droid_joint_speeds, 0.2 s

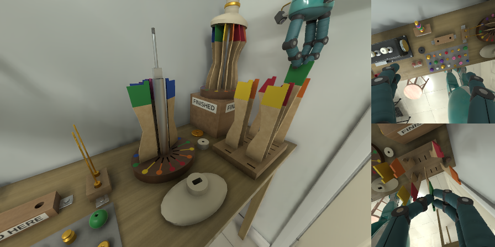R joints 100 88 -81 96 -73 99 -58, 426 -407 1052, -15 -6 -99, -4 -100 7, 0, tips 0 -8 144, 12 7 146, -12 7 146. L joints 93 97 -54 121 -64 102 -39, 340 322 1127, 1 -1 -100, 0 -100 1, 126, tips 0 75 145, 12 -74 147, -12 -74 147. Torso joints 473. Base. Head -19 27. Camera 194 -30 1054, 84 -29 -45, -32 -95 0

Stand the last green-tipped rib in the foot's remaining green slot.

[-0.03, 0.41, 0.05, 0.59, 0.20, -0.04, 0.94, 1.00, 0.000, 0.000, 0.000, 0.000, 0.000, 0.000, 0.000, 0.000, 0.000, 0.00, 0.00, 0.00, 0.00, 0.00, 0.00, 0.00, 0.00, 0.000, 0.000, 0.000, 0.000, 0.000, 0.000, 0.000, 0.000, 0.000, 0.000, 0.000, 0.000, 0.00, 0.00, 0.00]
